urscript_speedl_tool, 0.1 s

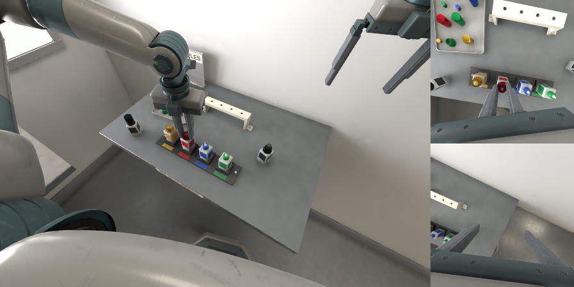R 364 267 379, 0 100 0, 97 0 -25, 128. L -95 441 356, 0 100 0, 98 0 -21, 23. Base. Camera 536, 0 81 58, 100 0 0

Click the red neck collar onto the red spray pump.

speedl(in_tool([0.000, 0.000, 0.000, 0.00, 0.00, 0.00]), a=5) # right
rq_move(0) # right
speedl(in_tool([0.003, 0.000, 0.020, 0.00, 0.00, 0.00]), a=5) # left
rq_move(255) # left
set_base([0.000, 0.000, 0.00])
